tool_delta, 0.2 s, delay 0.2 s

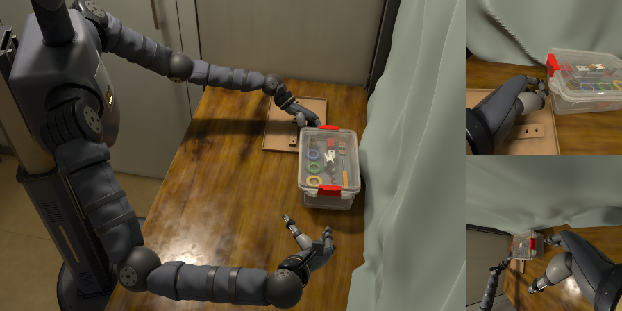R 140 902 645, -12 15 98, 85 53 2, 96, tips 15 -12 123, 21 104 125, 4 106 125, -13 107 122, -28 104 102. L 205 1086 1108, 3 71 -71, -100 0 -5, 0, tips 33 -78 95, 28 -106 124, 5 -41 64, -10 -37 59, -22 -37 55. Base. Camera 1123, -3 72 70, 100 4 0

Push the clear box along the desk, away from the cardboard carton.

R500500500t500500500i500502500m500500500r500500500l500500500 L513504514500500500500t500500500i501496498m500500500r500500500l501500500
